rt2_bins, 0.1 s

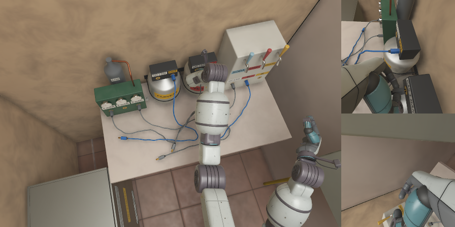R 697 -123 359, 95 19 25, 31 -61 -73, 17, tips 24 32 133, 25 85 136, 9 54 93. L 949 332 212, 65 -22 -72, 34 -77 54, 3, tips 22 -41 134, 27 -72 136, 9 -56 79. Base. Camera 311 420 1243, 36 3 -93, 9 -100 0

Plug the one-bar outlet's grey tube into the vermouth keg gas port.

0 128 128 128 128 128 128 219 128 128 128 128 128 128 128 128 128 131 128 128 128 128 128 255 128 128 128 128 128 128 128 128 128 128 128 128
